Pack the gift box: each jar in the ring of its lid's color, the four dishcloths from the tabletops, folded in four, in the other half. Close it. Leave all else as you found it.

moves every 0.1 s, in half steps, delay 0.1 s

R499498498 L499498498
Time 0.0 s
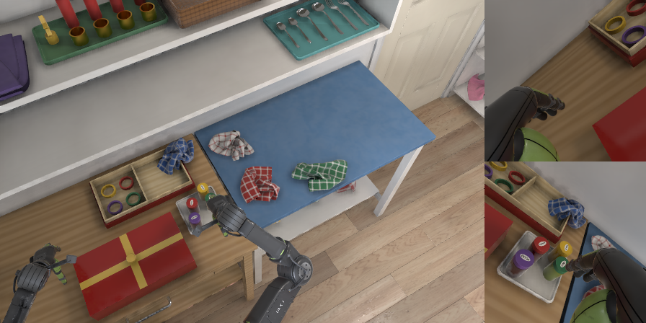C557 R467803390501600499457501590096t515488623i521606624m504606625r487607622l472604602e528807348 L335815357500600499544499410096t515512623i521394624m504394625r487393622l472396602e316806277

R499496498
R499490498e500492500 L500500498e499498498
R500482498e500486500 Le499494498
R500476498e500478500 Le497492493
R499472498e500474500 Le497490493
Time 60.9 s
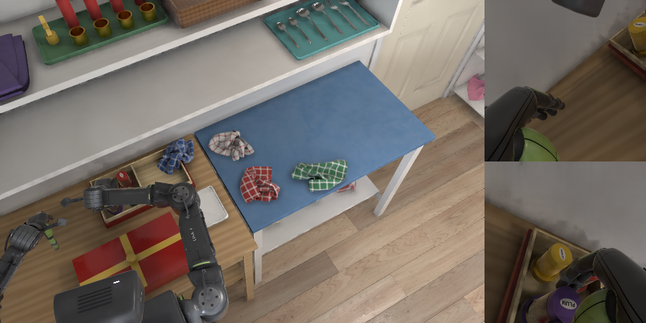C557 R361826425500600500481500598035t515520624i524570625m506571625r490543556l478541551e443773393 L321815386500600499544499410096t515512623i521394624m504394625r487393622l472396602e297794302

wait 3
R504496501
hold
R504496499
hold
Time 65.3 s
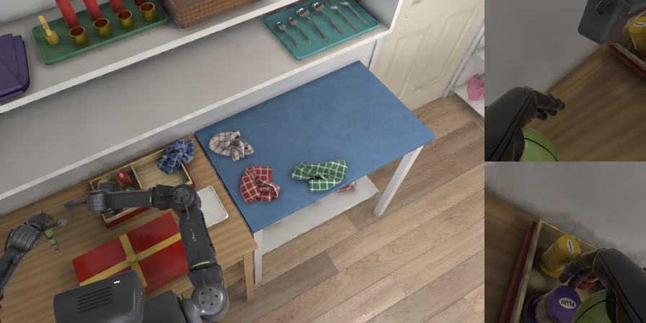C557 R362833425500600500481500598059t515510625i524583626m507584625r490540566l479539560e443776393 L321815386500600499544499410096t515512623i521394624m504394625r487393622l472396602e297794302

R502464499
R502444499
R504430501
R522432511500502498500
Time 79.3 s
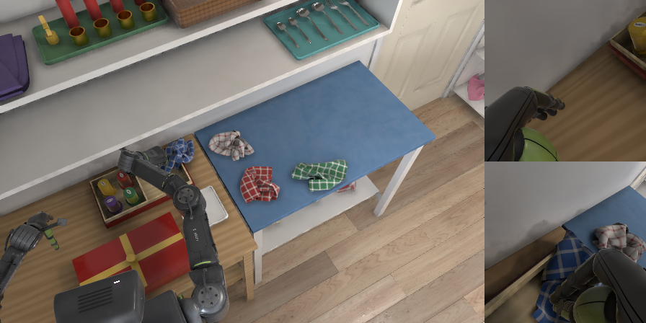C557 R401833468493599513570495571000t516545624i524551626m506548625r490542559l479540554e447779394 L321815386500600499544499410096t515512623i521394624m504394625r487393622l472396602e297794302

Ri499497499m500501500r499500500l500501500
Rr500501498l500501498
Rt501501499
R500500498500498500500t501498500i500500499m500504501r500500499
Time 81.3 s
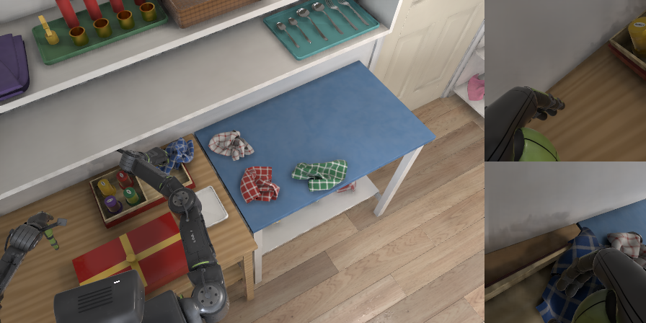C557 R401839468500600504559497581034t515522624i523571625m507571626r490540566l479539559e443782393 L321815386500600499544499410096t515512623i521394624m504394625r487393622l472396602e297794302

R504508499
R506508501
R506508501
R506508501
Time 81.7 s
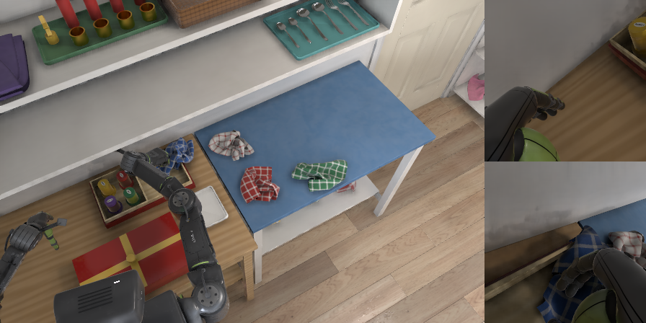C557 R402841469500600504559497581034t515522624i523571625m507571626r490540566l479539559e443783393 L321815386500600499544499410096t515512623i521394624m504394625r487393622l472396602e297794302

R504508499
R504508499
R502510499
R502510499
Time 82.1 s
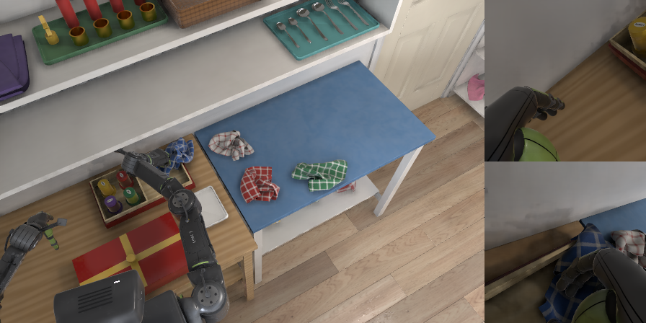C557 R402842469500600504559497581034t515522624i523571625m507571626r490540566l479539559e442784393 L321815386500600499544499410096t515512623i521394624m504394625r487393622l472396602e297794302

R502510499
R502508499
R503498497
Rt500501501m500501500
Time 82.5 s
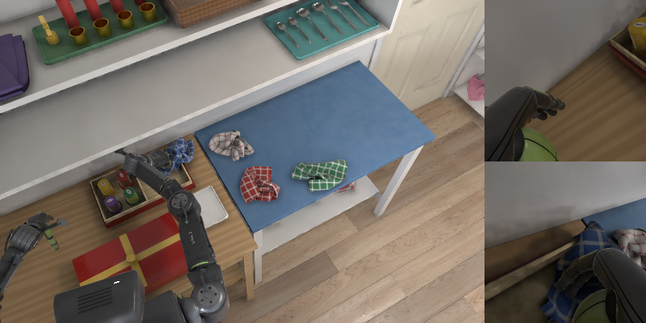C557 R402844469500600504559497581034t515522624i523571625m507571625r490540566l479539559e442785392 L321815386500600499544499410096t515512623i521394624m504394625r487393622l472396602e297794302

hold
R502498499
hold
hold
hold
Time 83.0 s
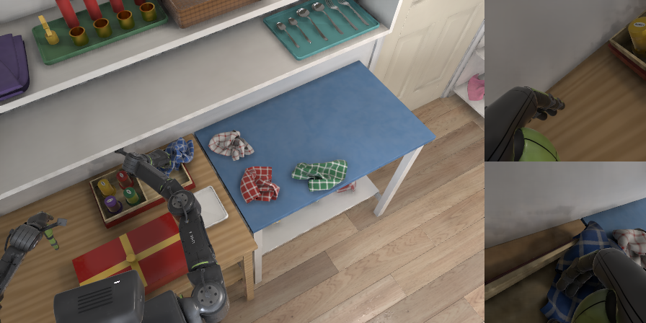C557 R402844469500600504559497581034t515522625i523571625m507572625r490540566l479539559e442785392 L321815386500600499544499410096t515512623i521394624m504394625r487393622l472396602e297794302

R502500499t500500499
R502502499
hold
R502502499
R502504499
Rt501502500m500499500
Rt501506499i500498500m500497499r500501499l500500499
Rt501510499i500496500m500495499r500500497l500500497
Rt501511498i500496499
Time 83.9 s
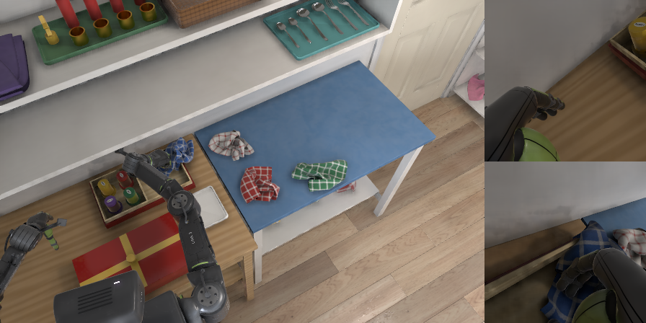C557 R402844469500600504559497581035t515522624i523571625m507571625r490540566l479539559e441785392 L321815386500600499544499410096t515512623i521394624m504394625r487393622l472396602e297794302

Rt501508499m500497499r500500497
Rt500502500i500498500m500498500r500500497l501501498
Rt500498501i500500501m500500501l501501498
Rt499496501r500501497l500501498
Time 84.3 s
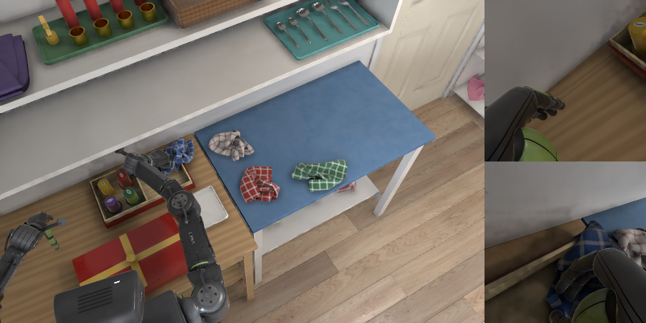C557 R402845469500600504559497581020t516532622i523567624m507566624r490540562l479540556e442785392 L321815386500600499544499410096t515512623i521394624m504394625r487393622l472396602e297794302

Rt500508498i499495499m499495499r500501499
Rt502522492i499487496m499488495r500501499
Rt504534485i498481494m499482493r500501499l500500499
R501502496i498484495r500501498l500501498
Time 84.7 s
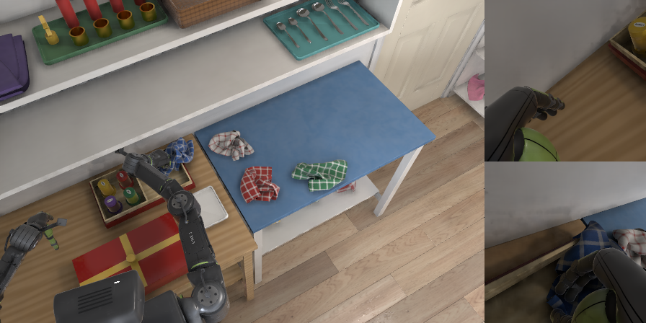C557 R403845469500600504559497581009t516538621i523562624m506561623r490541560l478541554e442785392 L321815386500600499544499410096t515512623i521394624m504394625r487393622l472396602e297794302

Ri498487496m500489496r500501498
R502502499t503521489i498486495m500489495r500501498l500501498
R502504499t503522489i498484495m499488495r499501498
Rt504523488i498484494m498487494
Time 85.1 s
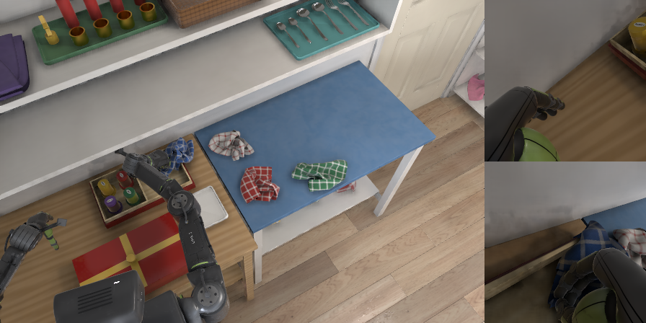C557 R402845469500600504559497581000t516546619i523558624m507555622r490542558l478542552e441785392 L321815386500600499544499410096t515512623i521394624m504394625r487393622l472396602e297794302

Rt504524488i497484494m498486494r499501499
Rt504524487i497484494r500501499
Rm503487494
Rt505525486i497484493
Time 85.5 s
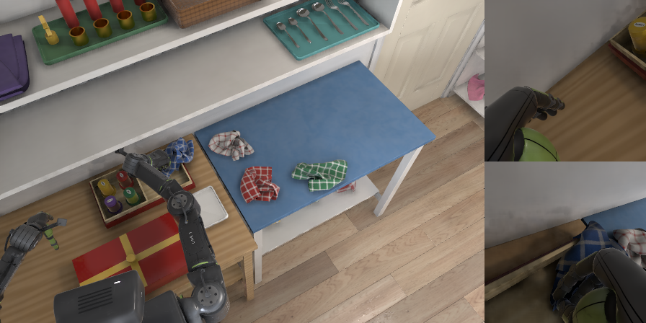C557 R402845469500600504559496581000t515547619i523555624m501553622r490543556l478542551e441785392 L321815386500600499544499410096t515512623i521394624m504394625r487393622l472396602e297794302

Ri496484493m503486493
Rt505526485
Rm500485492
Ri498482491m498484491
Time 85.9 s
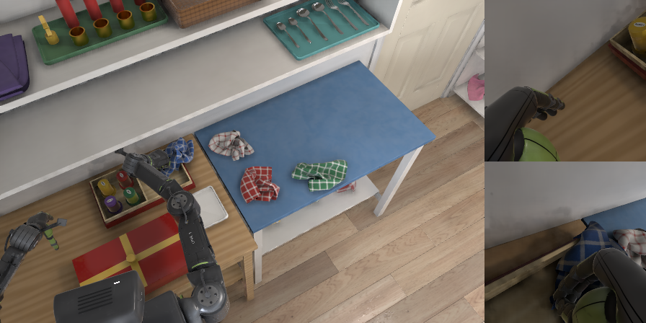C557 R402844469500600504559497581000t517548620i522555625m507554624r490543556l478542551e441785392 L321815386500600499544499410096t515512623i521394624m504394625r487393622l472396602e297794302

R505504497i498481491
Rm500484491
hold
Rt503524485
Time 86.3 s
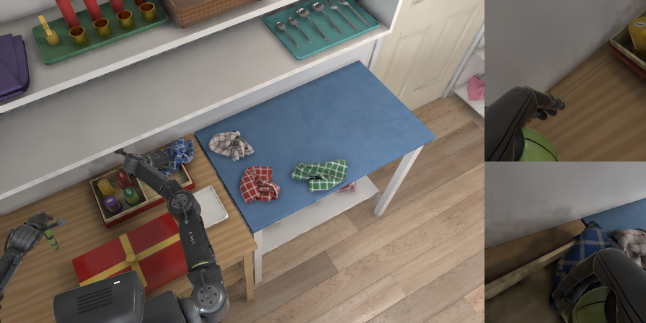C557 R403844469500600504559496581000t517550619i524555625m506553624r490543556l478542551e442785392 L321815386500600499544499410096t515512623i521394624m504394625r487393622l472396602e297794302

Rt503525485i495482492m498483490
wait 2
Rm498482490
Rt503526484i494482491
R501496496
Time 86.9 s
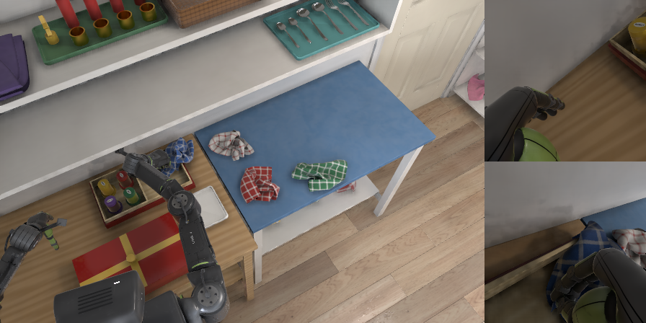C557 R403844469500600504559496581000t517550620i525554625m507553625r490543556l478542551e442785392 L321815386500600499544499410096t515512623i521394624m504394625r487393622l472396602e297794302

R503482497m499482489
R505466497
R507454496t503518489i495488495m500491495
R510452494500498500500i495489495
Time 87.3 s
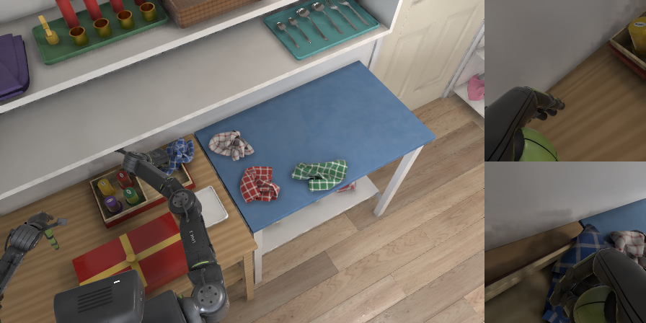C557 R403841469500600504559497581000t517558616i525547622m505542618r490543556l478542551e443783393 L321815386500600499544499410096t515512623i521394624m504394625r487393622l472396602e297794302

R510464494498496500500i496487494
R507482497i499485492m500497499
hold
R500498498
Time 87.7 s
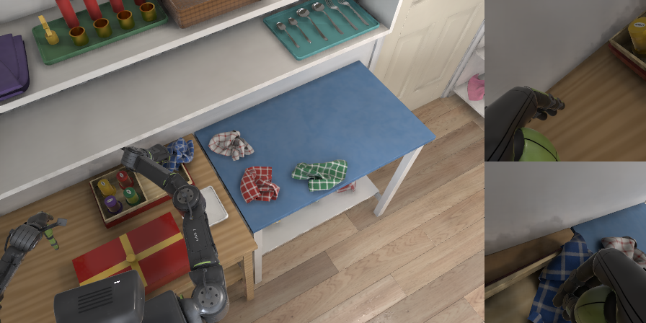C557 R404834469500600503557497582000t514558617i521549623m505539617r490543556l478542551e446779394 L321815386500600499544499410096t515512623i521394624m504394625r487393622l472396602e297794302

Rt504514491i497489495m500497499r500501499l500500499
R499488494t502505496i499495497m500503500r500500501l501500500
R496478489t499483505i501509501m499519505r500498504l501498504
R493472486t498466508i501524503m500532506r500497508l500499505
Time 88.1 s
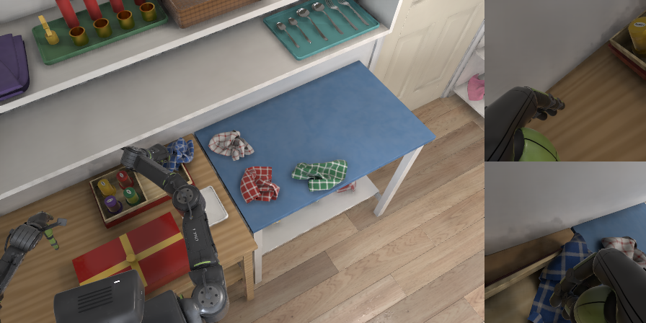C557 R404834468500600503557497582000t516559617i525547623m505541619r490544556l478542551e446779394 L321815386500600499544499410096t515512623i521394624m504394625r487393622l472396602e297794302

R490470483500498502500i501522503m499529506r500498508l500498505
R490470483t498464508i501522503
R491470484t499481502i499511501m501510501r500499503l500500502
R491474486r500500502l500500502
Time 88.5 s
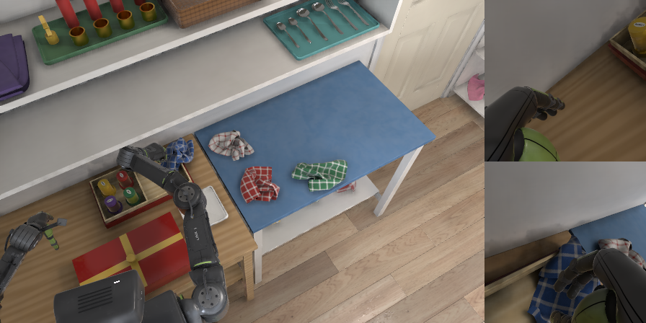C557 R401828465500600503557498582027t514528624i526569625m504571624r490541564l478540556e448775394 L321815386500600499544499410096t515512623i521394624m504394625r487393622l472396602e297794302

R493478488t500496500i499502500m501503500r500500501
R496488491m501500500
R501494496l501500501
Rt501500500i499500500
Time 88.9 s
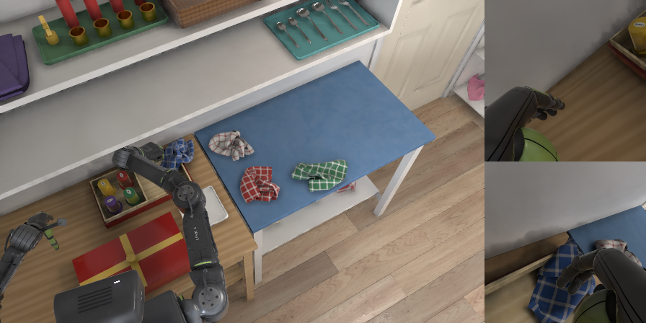C557 R400824463500600503557498582041t514519624i525574626m505575625r490540566l478540558e447773394 L321815386500600499544499410096t515512623i521394624m504394625r487393622l472396602e297794302

hold
Rl500499501
Rt500498501i500503501m500501501
Rt500490502i499512502m500507502r500498509l500500502
Rt500479501i498519501m499518502r499507535l501498520
Rt501473498i498526498m498526500r496538553l498518544
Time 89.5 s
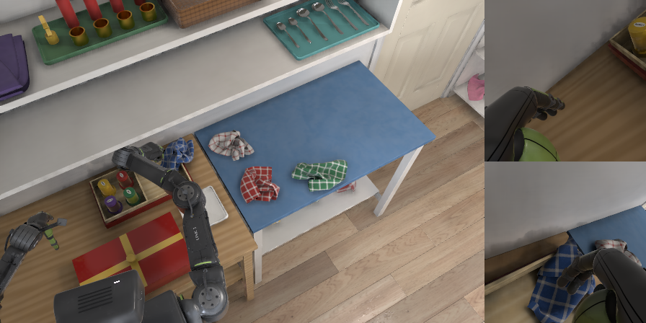C557 R400824463500600503557498582047t514516625i524579627m506577626r490540568l478539560e447773394 L321815386500600499544499410096t515512623i521394624m504394625r487393622l472396602e297794302

Rt501478497i498518498m498523499r498563545l494553544
Ri499512497m499515498r499553523l491564524
Rr500534502l495544502
Rr500514498l500517495
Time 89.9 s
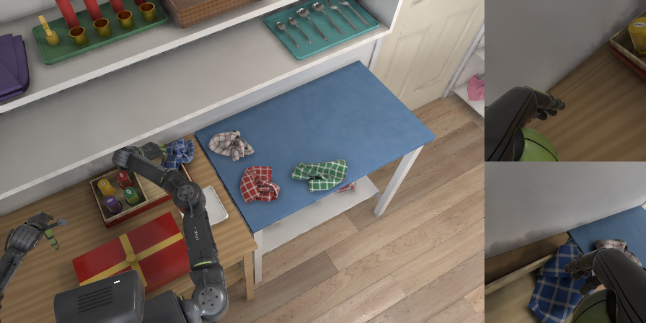C557 R400824463500600503557498582096t515489623i521604625m504604626r487593624l473583610e447773394 L321815386500600499544499410096t515512623i521394624m504394625r487393622l472396602e297794302

Rt500503501i500496501m500497500r500501498l501499500
R502504500500502500500t500512501i500484501m500488500r500490499l500488503
R501510502500506500500t500511501m500488500l500491503
R500516502500508502500t500513500i500488500m500488500r500488500l500490502
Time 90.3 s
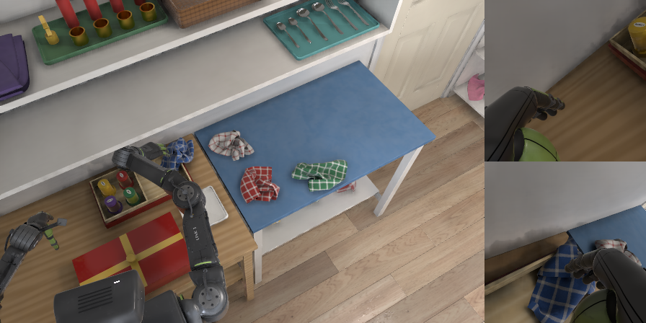C557 R400824463500600503557498582096t515489623i521603625m504604625r488602622l473597606e447773394 L321815386500600499544499410096t515512623i521394624m504394625r487393622l472396602e297794302

R500516502501510502500t499511500i500489500m500488500r500487500l500493501
R500516500502510500500t500513500i500489500m500488500r500487500
R502514500502508500500t500512500i500495500m500488500r500495500l500496500
R501514502500508500500t500504500i500496500m500495500r500495500
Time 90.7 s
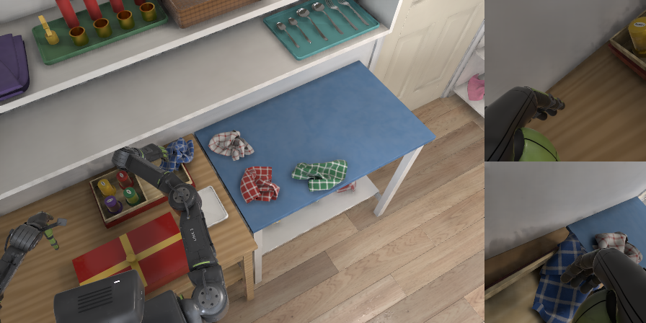C557 R399828464499600503563498578062t515507624i521583626m504586625r488584621l472582609e443776393 L321815386500600499544499410096t515512623i521394624m504394625r487393622l472396602e297794302

R503516503500510500500t500503500m500496500
R503516503m500499500
R503514503501502502500t500511499i500494499m500497499
R505514503t500502500i500498500m500499500
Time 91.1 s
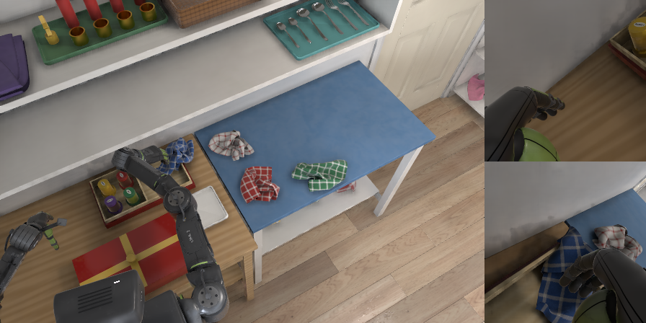C557 R399832465499600503567498574051t515513624i521579626m504579625r488579621l473581609e439778392 L321815386500600499544499410096t515512623i521394624m504394625r487393622l472396602e297794302

R507516504i500501500
R508516502
R506514501
R507514504
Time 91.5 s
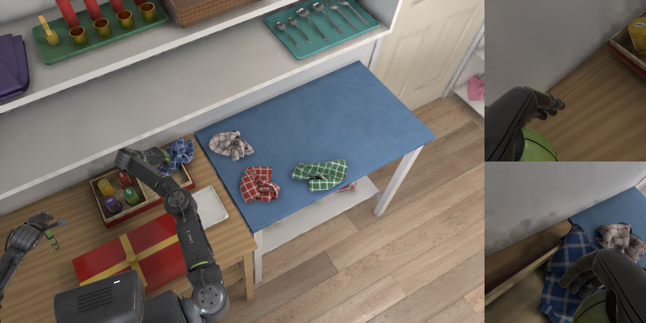C557 R400836466498600504567499574047t515516624i521578625m504578625r488579621l473581609e440780392 L321815386500600499544499410096t515512623i521394624m504394625r487393622l472396602e297794302

R507514504
R508514502
R506514501
hold
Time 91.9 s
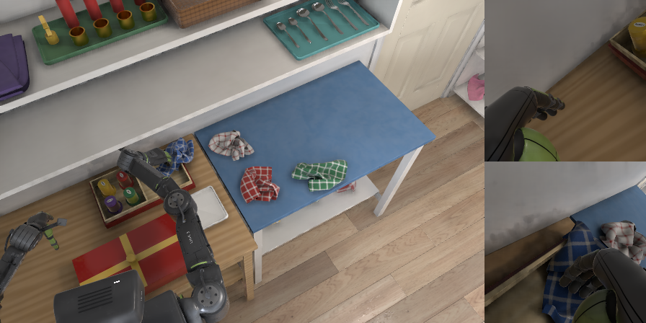C557 R401839467498600504567498574048t515516624i521579625m504578625r488579621l473581609e439782392 L321815386500600499544499410096t515512623i521394624m504394625r487393622l472396602e297794302

R502500499
hold
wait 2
R504502499
R506506499
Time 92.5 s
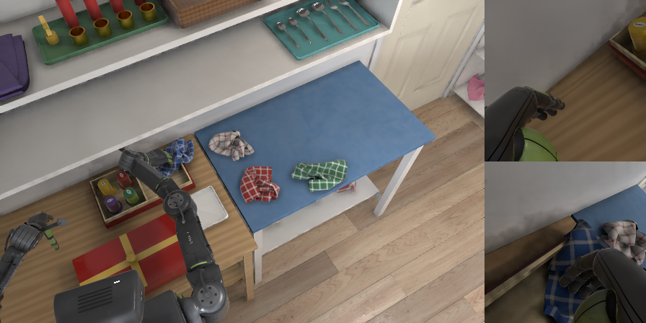C557 R401840468498600504567498574048t515516624i521579625m504578625r488579621l473581609e439783392 L321815386500600499544499410096t515512623i521394624m504394625r487393622l472396602e297794302

R506508499
R506508499
R505510497
R503510497
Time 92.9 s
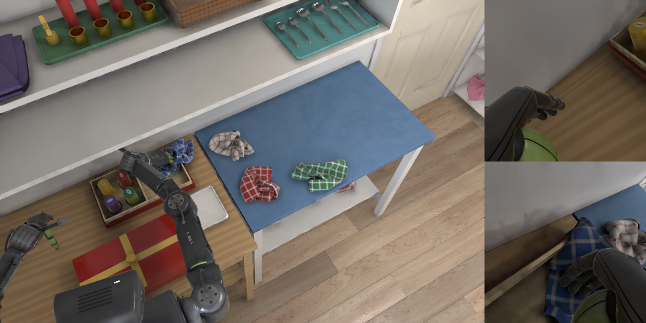C557 R402842468498600504567498574048t515516624i521579625m504578625r488579621l473581609e439784391 L321815386500600499544499410096t515512623i521394624m504394625r487393622l472396602e297794302

R502510499
R502510499
R503498497
R501496496
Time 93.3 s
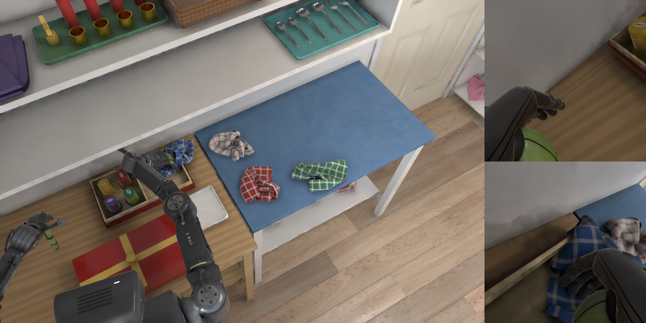C557 R402844468499600504567498574047t515516624i521579625m504577625r488579621l473581609e438785391 L321815386500600499544499410096t515512623i521394624m504394625r487393622l472396602e297794302

Rm500501501
hold
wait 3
Rt500505500i500495500m500495500r500495500l500495500
hold
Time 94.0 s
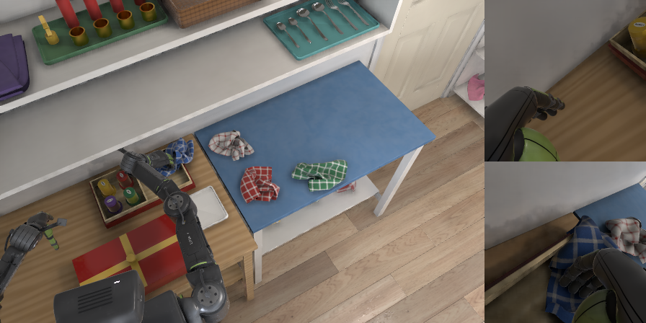C557 R402844468498600504567498574048t515516624i521579625m504578626r488579621l473581609e439785391 L321815386500600499544499410096t515512623i521394624m504394625r487393622l472396602e297794302

Ri500495500m500494500l500495500
Rt500504500i500495500m500494500r500495500l500495500
Rt500504500i500495500m500494500l500495500
Rt500504500i500495500m500494500r500495500l500495500
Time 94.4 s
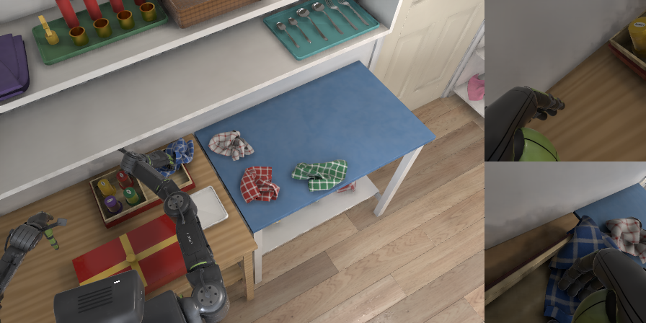C557 R402844468498600504567498574038t515520624i521573625m504573626r488574621l472575609e439785391 L321815386500600499544499410096t515512623i521394624m504394625r487393622l472396602e297794302

R502500499t500504500i500495500m500494500r500496500l500495500
Rt500504500i500495500m500494500r500496500l500495500
R503500497t500505500i500495500m500494500r500496500l500495500
Rt500505500i500495500m500494500r500496500l500495500
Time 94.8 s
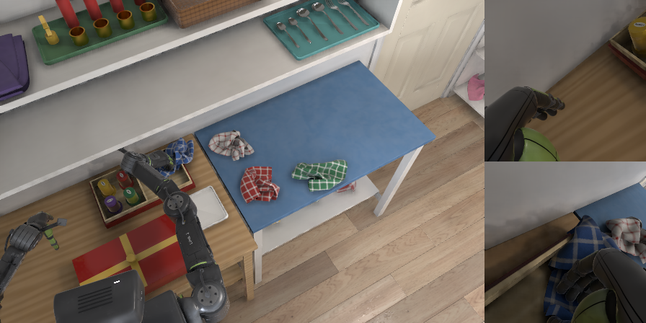C557 R402844468498600504567498574025t515525625i521566625m504565626r488568621l472568609e438785391 L321815386500600499544499410096t515512623i521394624m504394625r487393622l472396602e297794302

R502500499t500505500i500495500m500495500r500496500l500495500
Rt500505500i500495500m500495500r500496500l500495500
R501500496t500505500i500495500m500495500r500496500l500495500
Rt500505500i500495500m500495500r500496500l500495500
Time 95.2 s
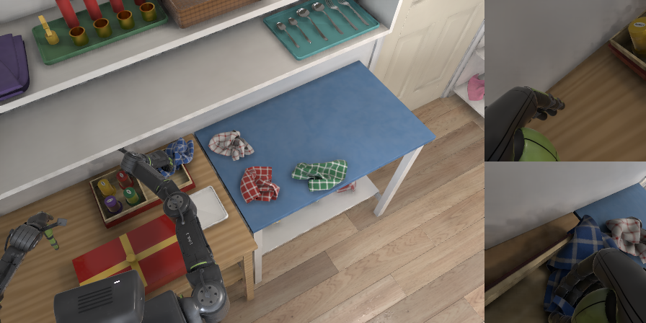C557 R402844468498600504567498574013t515531625i521560625m504558625r488563621l472562609e438785391 L321815386500600499544499410096t515512623i521394624m504394625r487393622l472396602e297794302

Rt500505500i500495500m500495500r500496500l501495500
Rt499505500i500494500m500495500r500496500l501495500
Rt500505500i500494500m500495500r500496500l500495500
Rt500506499i500493499m500495500r500496500l500495500
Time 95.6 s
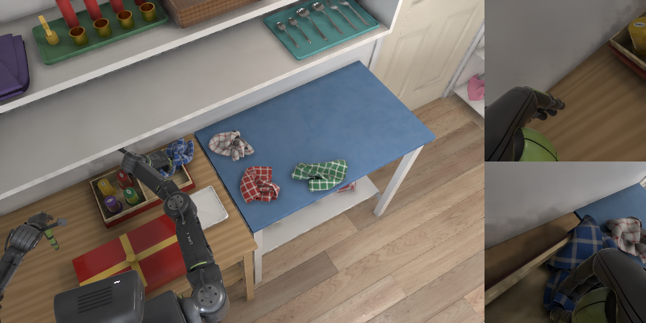C557 R402844468498600504567498574003t515536625i521555626m504552625r488558621l473556609e438785391 L321815386500600499544499410096t515512623i521394624m504394625r487393622l472396602e297794302

R502502499t500507499i500493498r500496500l500495500
Ri500496498m500499499r500494500
R503502497t501511497i499494498m500498499r500493500
R503500497t502517495i499491497m500496498
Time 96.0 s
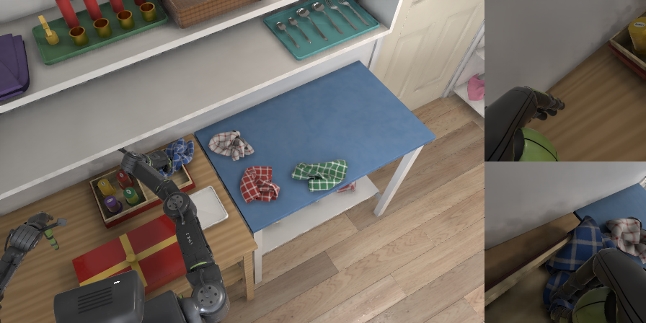C557 R402844468498600504567498574000t514536626i522551626m504549626r488553621l472550609e438785391 L321815386500600499544499410096t515512623i521394624m504394625r487393622l472396602e297794302

Rt502519493i498488496m500494497
hold
hold
hold
R502500499m501495498
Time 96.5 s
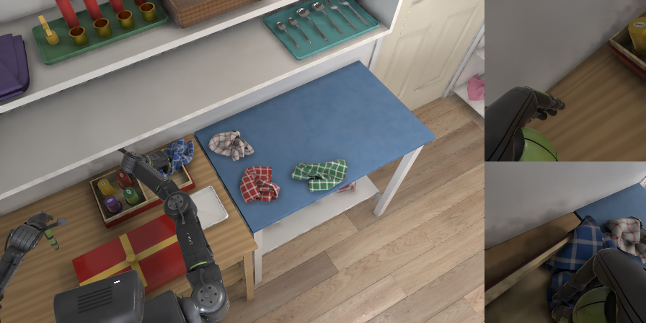C557 R402844468498600504567498574000t513538625i521551626m503549625r488547621l472549609e439785391 L321815386500600499544499410096t515512623i521394624m504394625r487393622l472396602e297794302

hold
hold
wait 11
R503498497
R505486497
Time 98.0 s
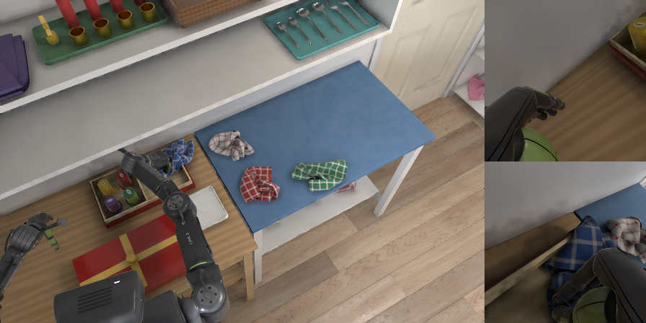C557 R402844468498600504567498574000t513538625i521551626m504549626r488547621l472549609e438785391 L321815386500600499544499410096t515512623i521394624m504394625r487393622l472396602e297794302

R507470497
R509452498
R511446498
R513446497500496500500
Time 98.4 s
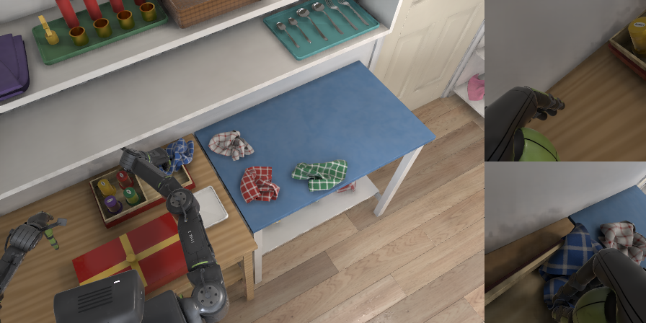C557 R403839468498600504567498574000t513538625i521551626m504549626r488547621l472549609e441782392 L321815386500600499544499410096t515512623i521394624m504394625r487393622l472396602e297794302

R517452498499490498500
R523456499499480498500
R525458498498472500500
R527458498498468500500
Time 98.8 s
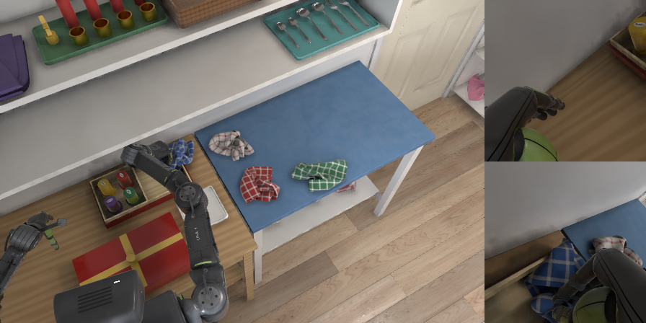C557 R407828468499600503559498581000t513538625i521551626m504549626r488547621l472549609e449776395 L321815386500600499544499410096t515512623i521394624m504394625r487393622l472396602e297794302

R528456496498466500500
R530458497498466500500
R531458499498466500500
R529460499499468498500
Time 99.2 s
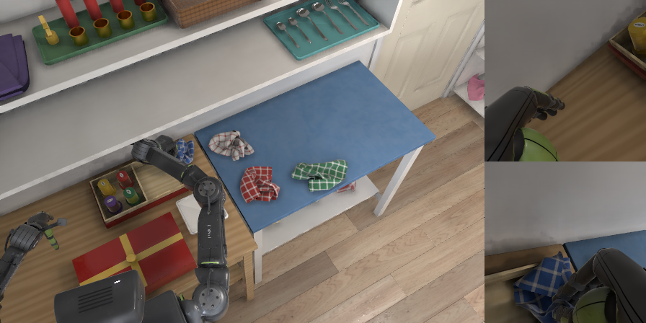C557 R413819468499600501537499593000t513538625i521551626m504550626r488547621l472549609e463771396 L321815386500600499544499410096t515512623i521394624m504394625r487393622l472396602e297794302

R527462498499472498500
R521470499500478500500
R513478497500484500500
R507488497
